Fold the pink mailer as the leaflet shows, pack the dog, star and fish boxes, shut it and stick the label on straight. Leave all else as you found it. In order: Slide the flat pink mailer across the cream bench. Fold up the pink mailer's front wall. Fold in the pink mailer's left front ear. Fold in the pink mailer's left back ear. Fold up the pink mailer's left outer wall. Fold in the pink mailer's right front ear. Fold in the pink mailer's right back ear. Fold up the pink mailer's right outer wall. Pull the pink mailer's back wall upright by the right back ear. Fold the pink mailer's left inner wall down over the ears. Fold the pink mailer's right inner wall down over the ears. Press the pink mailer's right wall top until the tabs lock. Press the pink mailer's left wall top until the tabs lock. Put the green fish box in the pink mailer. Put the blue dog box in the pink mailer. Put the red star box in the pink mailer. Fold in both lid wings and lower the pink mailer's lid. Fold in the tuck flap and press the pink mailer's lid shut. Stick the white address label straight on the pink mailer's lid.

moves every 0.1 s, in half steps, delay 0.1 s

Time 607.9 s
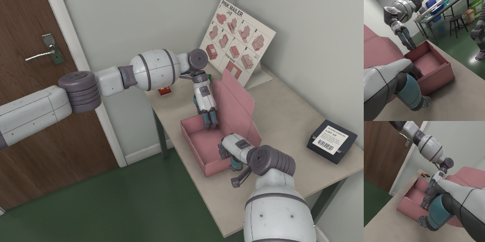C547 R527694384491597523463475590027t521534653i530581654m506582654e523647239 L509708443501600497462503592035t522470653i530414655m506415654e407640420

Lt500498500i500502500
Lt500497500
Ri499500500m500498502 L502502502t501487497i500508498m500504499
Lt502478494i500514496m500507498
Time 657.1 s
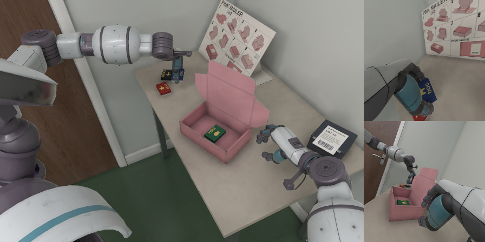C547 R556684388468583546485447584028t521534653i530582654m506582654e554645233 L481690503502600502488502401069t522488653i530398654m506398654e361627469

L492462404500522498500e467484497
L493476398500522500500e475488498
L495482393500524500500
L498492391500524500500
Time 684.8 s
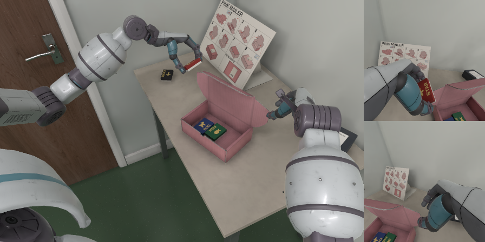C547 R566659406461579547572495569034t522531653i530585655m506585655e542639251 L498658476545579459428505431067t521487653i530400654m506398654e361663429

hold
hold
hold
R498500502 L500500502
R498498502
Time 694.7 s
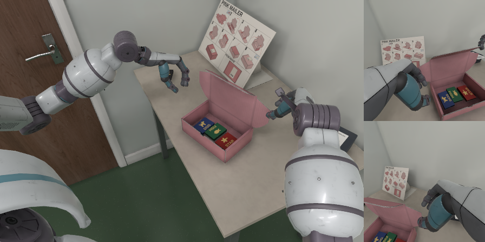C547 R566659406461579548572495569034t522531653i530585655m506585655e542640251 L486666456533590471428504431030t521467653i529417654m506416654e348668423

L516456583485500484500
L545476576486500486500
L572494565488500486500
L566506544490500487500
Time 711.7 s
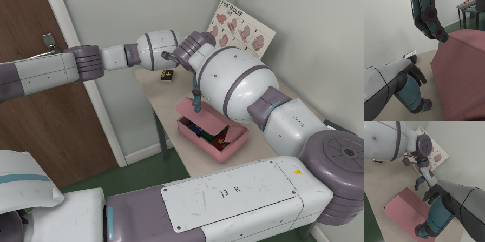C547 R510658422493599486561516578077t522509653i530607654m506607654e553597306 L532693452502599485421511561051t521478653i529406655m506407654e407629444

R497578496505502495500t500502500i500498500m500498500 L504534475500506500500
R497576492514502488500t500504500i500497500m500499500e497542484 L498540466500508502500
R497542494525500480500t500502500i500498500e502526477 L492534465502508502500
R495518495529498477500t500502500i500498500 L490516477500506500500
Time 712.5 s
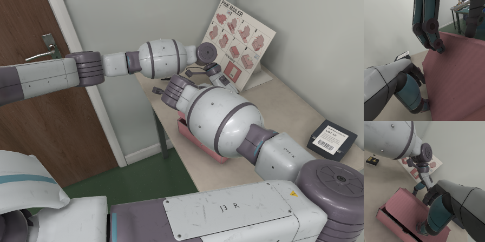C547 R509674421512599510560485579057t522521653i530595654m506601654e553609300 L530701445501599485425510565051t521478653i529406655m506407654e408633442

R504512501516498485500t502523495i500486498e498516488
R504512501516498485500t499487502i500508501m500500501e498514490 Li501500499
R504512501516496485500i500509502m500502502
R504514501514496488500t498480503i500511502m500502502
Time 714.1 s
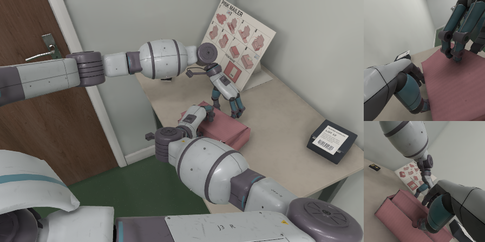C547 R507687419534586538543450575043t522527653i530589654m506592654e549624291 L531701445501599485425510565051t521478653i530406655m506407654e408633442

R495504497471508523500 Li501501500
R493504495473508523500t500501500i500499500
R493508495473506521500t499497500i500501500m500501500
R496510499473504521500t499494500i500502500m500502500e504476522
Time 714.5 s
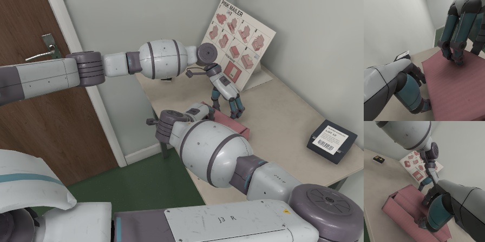C547 R505689417520596519554473580040t522530653i530590655m506590654e550620295 L531701445501599485425510565051t522478653i531407655m506407654e408633441

R498512500473502523500t499495500i499500500m500501500e504474524 Li499499500
R498514500473502521500t500495500i500501500m500502500e502478522
R500516500475502518500e499486520
R500514502484500513500
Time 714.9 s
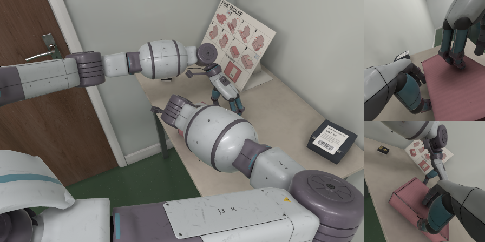C547 R504692416506600500557497582048t521524653i530593655m506592654e551615300 L531701445501599485425510565051t522478653i530406655m506407654e408633441

R500514500491500508500
R500512498495500505500
hold
Ri501499500
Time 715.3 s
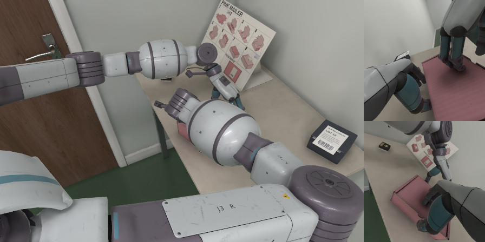C547 R504692416501600495558504582050t521523653i529594654m506593654e551614301 L531701445501599485425510565051t522478653i530406655m506407654e408633441

Ri501498500
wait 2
R498512498
hold
Ri501498501
L502500502
R498512498496498501500
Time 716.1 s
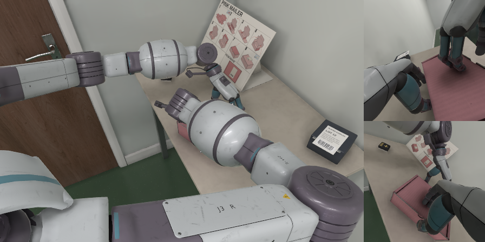C547 R504692416501600495558503581050t521523653i530593654m506593654e551614301 L531701445501599485425510565051t522478653i530406655m506407654e408633441

L502500500
hold
hold
R495470493t500503500i500495500m500497500 L506484511502500500500t500497500i500504500m500503500
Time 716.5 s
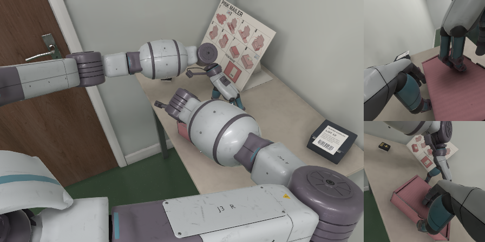C547 R504692416501600495558503582050t521523653i530593655m506593654e551614301 L531701445501599485425510565051t522478653i530406655m506407654e408633441

R495428485500500498500t500505500i500494500m500495500e513462492 L510466521502500498500t500493500i500508500m500507500e506476509
R522410472509502490500i500493499m500495500e522450462 L506452523504500497500t500490500i500511500m500510500e498470514
R549430451516504487500t500504500i500495500m500495500e524462427 L493454517504500497500t500489500i500506500m500510500e487476516
R574466435520504485500t500503500i500497500m500495500e523484397 L482462513504502497500i500506500m500505500e475486518
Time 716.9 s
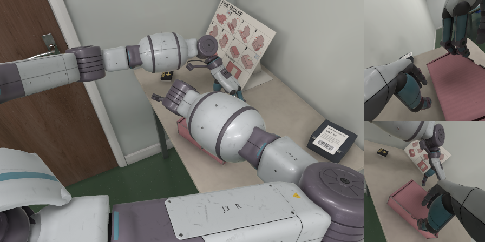C547 R506679413505600499558498581040t522527653i530586654m506588654e553608298 L532694449502599487425510566036t522471653i530415655m506414654e408629443

R588484433521504482500t500503500e519492383 L478460516t500498500i500504500m500504500
R592500434521506482500t500503500e511498381 L474466516502500498500t499501500i500501500m500501500
R591504436522506484500i500498500e503502382 L466476516502500498500t500495499i500505499m500503499
R591506440522504484500t500509498i500493498m500497499e497502385 L458482515504500497500t499500500i500501500m500501500
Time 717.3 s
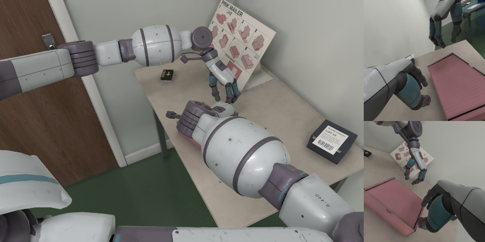C547 R525676399517598514560479577034t522530653i530584655m506584654e557606275 L527686452504599489426510566027t522467653i530419655m506419654e402626447

R592508442521504482500t500502500i500500499m499500500e492504390 L453488510504500497500t500499500i500502500
R596514446521506482500i500502500e488504401 L453490510502502498500t501493499i500505499m500503500
R599518451521506482500m500502500e485506411 L451492512502502498500t500500501i500499500m500499500
R601524459521506482500e485510423 L449498512502500498500m500499500
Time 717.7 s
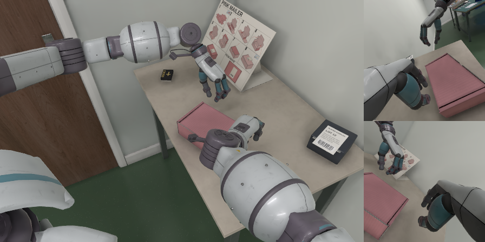C547 R544677388529592527559461571030t522533653i530583654m505584654e556606253 L518683455506599492426510567019t522462652i530423654m506421654e391625451

R601526463521504482500e483514436 L451498512502500498500
R602526467521504482500t500499500e483514446 L469496509
R602528467522506484500e485516456
R602530469524506484500e485520470
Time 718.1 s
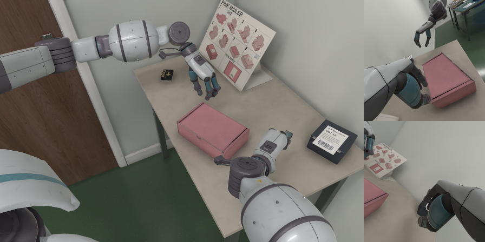C547 R566681381541583539555444562032t522532653i530584654m506585654e552608239 L510682457508599493427510567024t521464654i530420655m506420654e381625453

R605532474523506482500e487524482
R604530491521504482500e492530503
R597532512519504483500e496540527
R590534540518504487500e501546555
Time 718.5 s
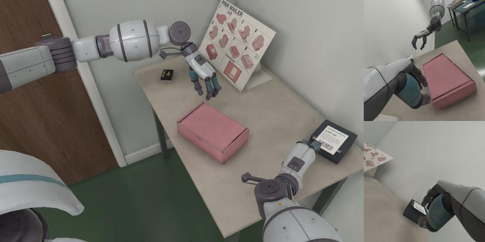C547 R588687378551570550549429551032t521532653i530584654m506585654e550613235 L510683456507599493427510567024t521464654i530420655m506420654e381625453

R579526558514504489500e503542568 L500498502
R546518543
R515508518
hold
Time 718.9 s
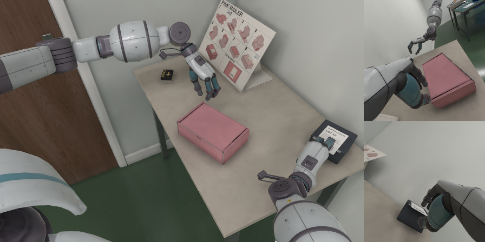C547 R601692386556563554545423544032t521532653i530584654m506585654e550621246 L510683457507599493427510567024t521464654i530420655m506420654e381625453

hold
hold
hold
R501502504 L500504502
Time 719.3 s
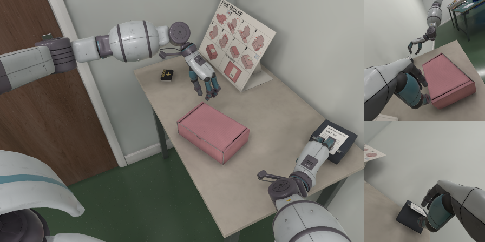C547 R601691386556563554545422544032t521532653i530584654m506585654e550621246 L510683456507599493427510567024t521464654i530420655m506420654e381625453

R501502504 L500504500
hold
hold
hold
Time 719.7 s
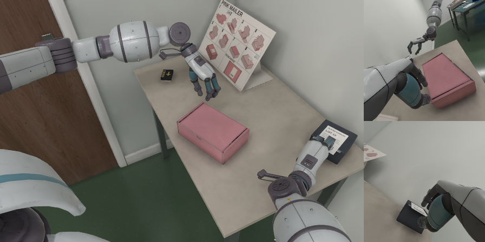C547 R601692387556563554545422544032t521532653i530584654m506585654e550621247 L510683456507599493427510567024t521464654i530420655m506420654e381626453

R520514521
R537526540t500501500i500499500m500499500
R540522544i499500500m500501500
R532510531t500504499i500498499m500499500e502508536
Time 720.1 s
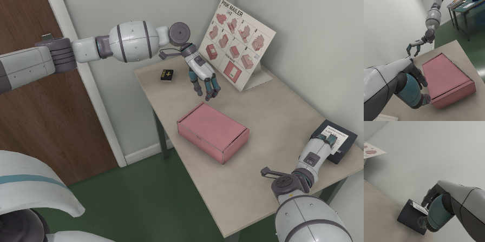C547 R606695392556563554545422544031t521532653i530584654m506584654e550623251 L510683456507599493427510567024t521464654i530420655m506420654e381626453

R517496517t500502500i500498500m500498500e504498522
Rt500504500i500496500m500496500
R498496498t500502501i500498501m500496501
Rt500501500i500501500m500500501 L500500500
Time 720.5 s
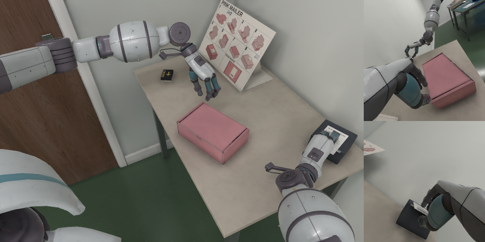C547 R609695395556563554545422544026t522535653i530581654m506582654e551624256 L510683456507599493427510567024t521464654i530420655m506420654e381625453

Rt500505499i500497499m500498500
Rt500502500i500497500m500497500
Rt500503500m500494499
Rt500502501i500497501m500495500
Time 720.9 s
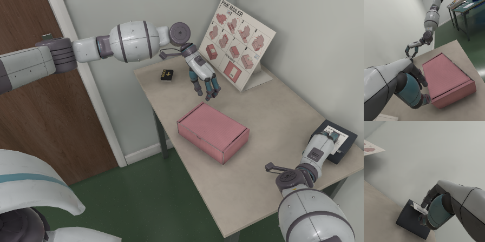C547 R609694395556563554545422544020t522539653i530578654m506579655e551624256 L510683457507599493427510567024t521464654i530420655m506420654e381626453

Rt500503500i500496500m500495500
Rt499503500i500495500m500496500
Rt499504500i500494500m500495500
Rt500504500i500495500m500495500
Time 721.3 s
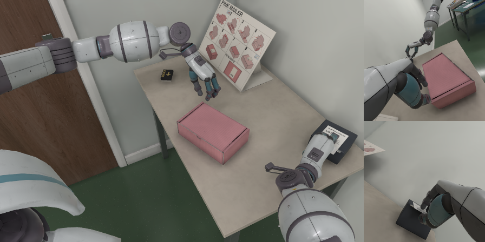C547 R609694395556563554545422544012t521541653i530574655m506573654e551624256 L510683456507599493427510567024t521464654i530420655m506420654e381625453

Rt500504500i500494500m500495500
Rt500504500i500494500m500495500
Rt500505500i500494500m500499500
Rt500503500i500499499m500500499
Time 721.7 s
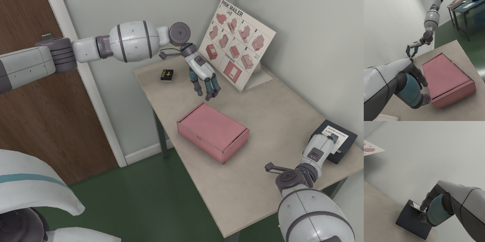C547 R609694395556563554545422544005t521544654i530568655m506569655e551624256 L510683456507599493427510567024t521464654i530420655m506420654e381625453

Rt501506498i500496498m500497498
Rt501507497i500495497
Ri500494498m500496499
R500502500500500500500
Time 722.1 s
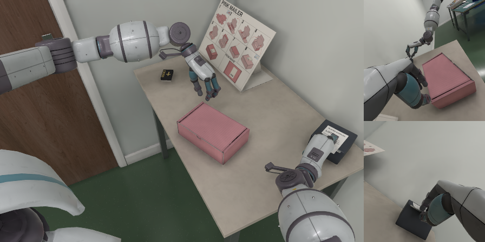C547 R609694395556563554545422544002t521546653i530568655m506569654e551624256 L510683456507599493427510567024t521464654i530420655m506420654e381626453

R500494500503500495500t501506498i500494498
R500482500509500492500t501507498
R498466498512500488500t501507498i499493498m500497499
R495450497514500486500t500507498
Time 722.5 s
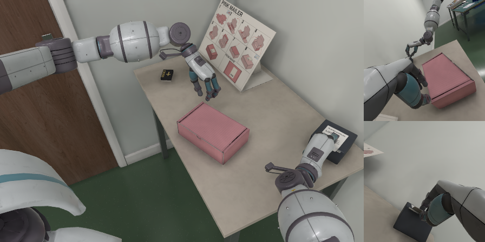C547 R609691395559558556542419540000t522548652i530566654m506567654e550625256 L510683457507599493427510567024t521464654i530420655m506420654e381626453

R495422497514500486500t500508498i499493498m500497499e505480483
R492400499513498490500e509466478
R463408508509498490500t501509497m501496498e507472479
R430436516507498493500i500493497e502492489
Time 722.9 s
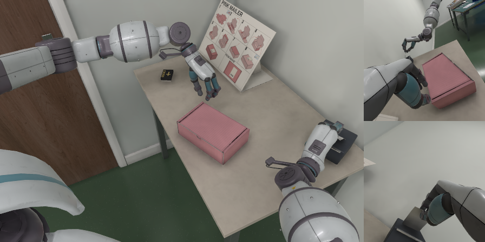C547 R607674395563548561534412533000t521549652i529565654m505566654e551621252 L510683457508599493427510567024t521464654i530420655m506420654e381625453

R402476522507498493500e497514505
R391494526509498490500e493528517
R385510527509498490500e488538528
R385514527509498492500e487544533
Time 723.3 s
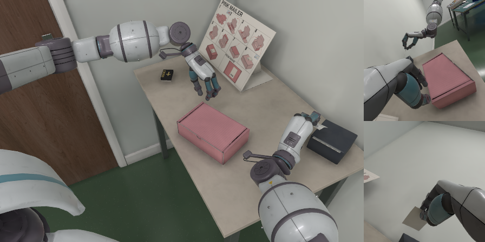C547 R587668400565541564529409529000t522549652i529564654m506566654e551622252 L510683457508599493427510567024t521464654i530420655m506420654e381625453

R385512527509498492500e485544535
R385512525e484544537
R385510527503500495500e484542539
R385508527e483542541
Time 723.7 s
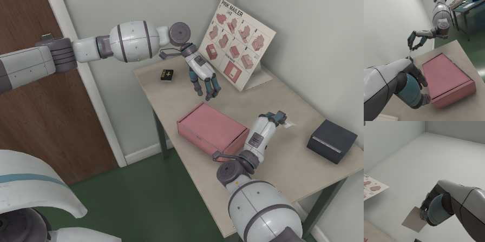C547 R564670405566535566525406525000t522549652i529564654m506566654e548631258 L510683456507599493427510567024t521464654i530420655m506420654e381625453

R387508527e481542544
R387508527e477542546
R385510527e474544549
R387508527e472546551
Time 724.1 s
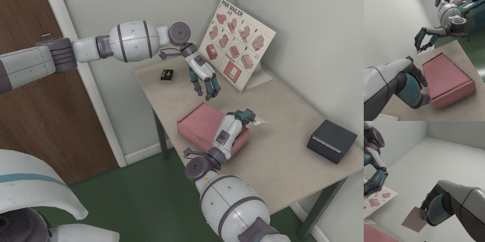C547 R540672411566534567524406524000t522549652i529564654m506566654e544640267 L510683457507599493427510567024t521464654i530420655m506420654e381625453

R391508526e470546552
R399506525e468544550
R418504520e472534541
R439504512e479524530
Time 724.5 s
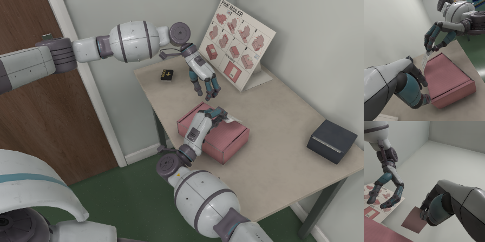C547 R518673416566534567524406524000t522549652i529564654m506566654e537649278 L510683457507599493427510567024t521464654i530420655m506420654e381625453

R469504507
R490500504
hold
hold
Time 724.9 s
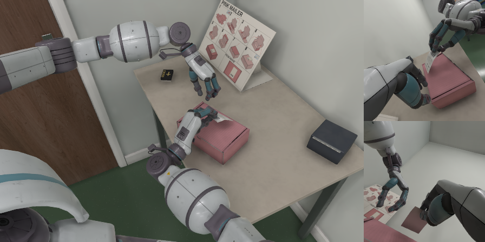C547 R512674417567534567524406524000t522549652i529564654m506566654e534653283 L510683456507599493427510567024t521464654i530420655m506420654e381625453

hold
hold
R500498498
hold
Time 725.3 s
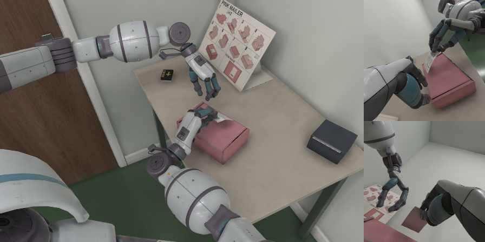C547 R512674417566534567524406524000t522549652i529564654m506566654e534653283 L510683457507599493427510567024t521464654i530420655m506420654e381625453

hold
hold
R506516511501502508500 L537506480503502504500
R510532523502504512500 L574512457505502505500
R509538519502502510500 L598516443507504507500
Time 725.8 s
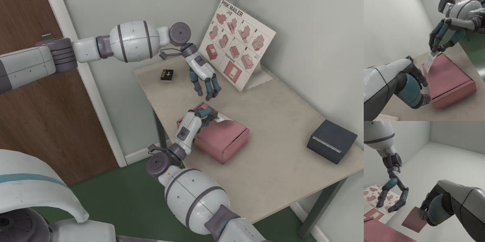C547 R512674418566535566525406524000t522549652i529564654m506566654e534653283 L512683456507600493427509567024t521465654i530420655m506420654e384625452

R505538505499502506500e491512508 L594518444507504507500e593494476
R490548489491500510500e493510495 L578516432507504507500e577492477
R478560479483500517500e492512487 L552520424507502505500e555500479
R481542483486500512500 L526514447
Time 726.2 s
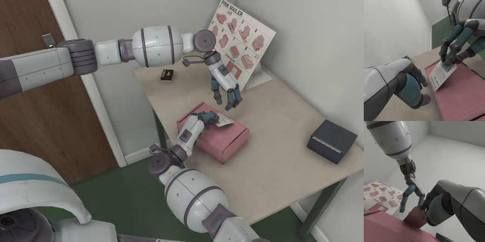C547 R513684419564540565532409525000t522549652i529564654m506566654e531656284 L530687443501600497428503570024t521464654i530420655m506420654e403625447

R491516493 L509504480502500500500
hold
hold
hold
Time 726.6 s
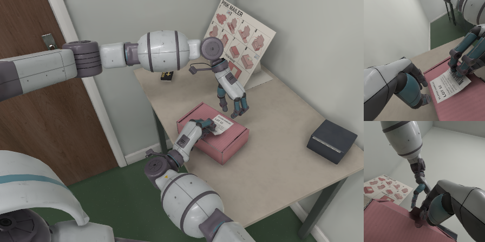C547 R510689417562548562537412530000t522549652i529564654m506566654e530658283 L534689437500600500429500570025t521464654i530420655m506420654e407626445

R498498498 L476506476
R497498496 L456514455
R495500497 L459526460
R498498498t500507498i500495498m500497499 L479528481
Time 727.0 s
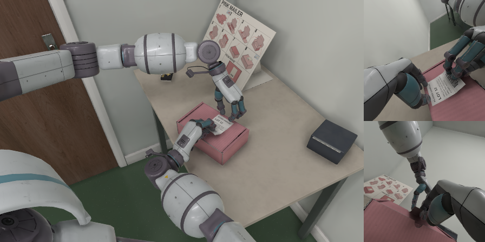C547 R510690417562548562537412530000t522549652i529564654m506566654e530658283 L529691432500600500429500570025t521464654i530420655m506420654e402627447

R500498500t500502500i500498500m500499500 L495522497
R504498501t500499500i500501500m500501500 L498518498t501500500
R505498503 L495500495e495496505
R505494505t500499500m500501500 L490484491t502500500e487490510
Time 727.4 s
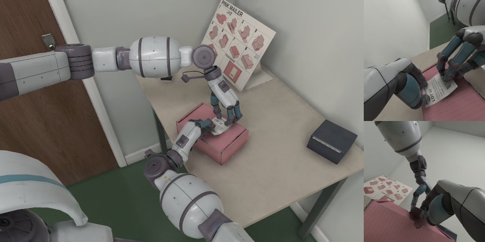C547 R510689416562548562537412530000t522548653i529565655m506566654e530658283 L527692430500600500428500570024t520464653i530420655m506420654e399629447

R505492503t500499500i500501500m500502500 L488484490t503501500
R502490502t500497500i500504500m500503500 L488496488t501500500
R502492502t500491500i500510500m500508500 L490520489
R502494502t500485500i500513500m500511500 L495530495
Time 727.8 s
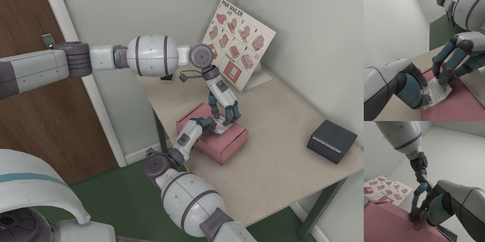C547 R511688417562548562537412530001t522546652i529567654m506569654e531657283 L524690428500600500429500570025t522465653i530420655m506420654e396628448

R503496504t500481500i500514500m500513500 L500524500
R502496502t500483499i500511500m500511500 Lt499500500
R502496502t500487499
R502496502
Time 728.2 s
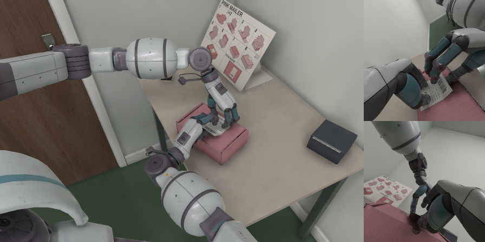C547 R511687417562548562537412530035t521526653i529582654m506582654e531657283 L524692427500600500429501570024t522464653i530421654m506420654e396629448

R493496493t500497500
R483496483t500499500 Li500498500
R468496469t499502500e500504486
R454496457t499500500m500499500e499506482 Lt497500500
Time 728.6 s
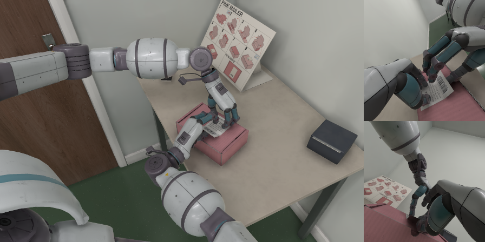C547 R511686417562547562537412530044t522521653i530585654m506585654e531657282 L524692427500600500429500570024t524464653i530420654m506420654e396629448

R437510439496496499500t499502500i500497500m500496500e493512473 Lt494501500i500499501
R430532433491494497500e488518465 Lt492503500
R451568451490496500500i500497500m500496500e482524475 Lt491504501i500498501
R485596484492498501500t499493501i500497500m499496500e476526492 L496520503
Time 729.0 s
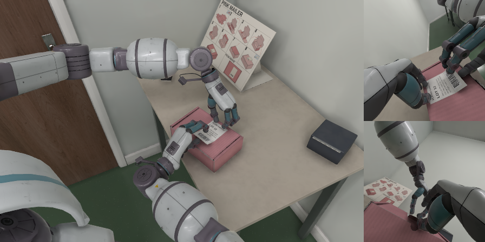C547 R500688407562547563535412532031t522531652i529583654m506582654e530659277 L524692426500600499428500570021t524462653i530420654m506420654e396629448

R509592507i500497500m499496500e480522503 L484520490t494504501
R516572513i500497500m500497500 L472520476t497505501
R516552512t498468513i500501500m500501500 L464520465
Rt498468516i500498500m500499500 L462520464t505505501
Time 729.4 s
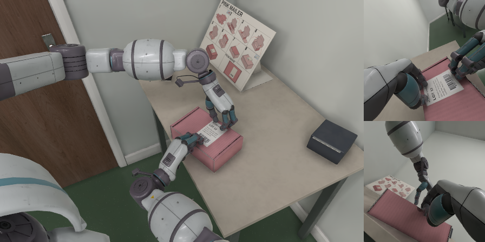C547 R498698404561548563535413534000t523570637i529580654m505578654e527662277 L521692423501600500428500570023t514463653i530420655m506420654e393629448

Rt499470516i500495499m500498499 L462520466t507504501e461504509
Rt499471516i500491498m500495499 L466518467t509503501
Rt498466516i500494498m500497499 L479518481t510501501
R513532508t499468515i500495499 L491512495t509503501i500496501m500498500
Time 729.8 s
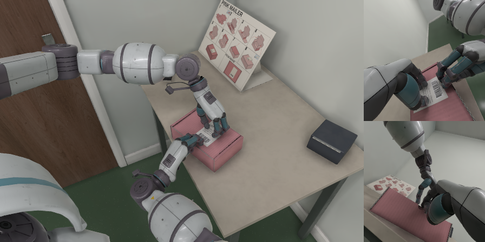C547 R498699404561548563535413534000t523574636i530581655m506579654e526663277 L513692416501600501428500570027t516467653i530419655m506420654e385630450

R496524487t499464516i500500499m500502500 L495480507t508506500i500492500m500494500
R480512463t498453517i500508500m500511500e496504478 L490448514t506510500i500488500m500491500
R482492442t497450517i500514500m500512500e508492462 L473430533t500510499i500488499m500489500
R501474435t496448516m500514500e520478450 L453440548t497509500i500491500m500489500
